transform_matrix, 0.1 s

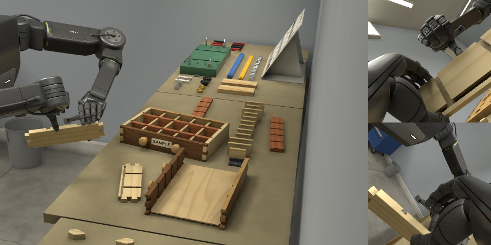R 367 -133 196, -5 42 -91, -47 79 39, 44, tips 13 11 104, 18 68 105, 4 68 105, -10 68 102, -23 70 92. L 424 -67 151, 39 -83 -41, -5 42 -90, 51, tips 12 -7 105, 17 -71 105, 3 -71 105, -11 -72 102, -23 -66 92. Base. Camera 969 -1306 720, -20 90 -38, 97 23 4
right matrix: -0.883 -0.467 -0.054 0.367 -0.445 0.793 0.416 -0.133 -0.151 0.391 -0.908 0.196; gripper: 0.044; thumb: 0.013 0.011 0.104; index: 0.018 0.068 0.105; middle: 0.004 0.068 0.105; ring: -0.010 0.068 0.102; little: -0.023 0.070 0.092
left matrix: -0.919 -0.054 0.390 0.424 -0.375 0.422 -0.825 -0.067 -0.120 -0.905 -0.409 0.151; gripper: 0.051; thumb: 0.012 -0.007 0.105; index: 0.017 -0.071 0.105; middle: 0.003 -0.071 0.105; ring: -0.011 -0.072 0.102; little: -0.023 -0.066 0.092
base: 0.000 0.000 0.000

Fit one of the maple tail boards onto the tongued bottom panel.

right matrix: -0.883 -0.466 -0.055 0.369 -0.445 0.793 0.416 -0.133 -0.150 0.392 -0.908 0.195; gripper: 0.045; thumb: 0.013 0.010 0.104
left matrix: -0.920 -0.056 0.389 0.426 -0.375 0.422 -0.826 -0.068 -0.118 -0.905 -0.409 0.150; gripper: 0.037; thumb: 0.016 -0.053 0.090; index: 0.017 -0.044 0.100; middle: 0.004 -0.056 0.102; ring: -0.011 -0.064 0.102
base: 0.045 -0.009 0.000
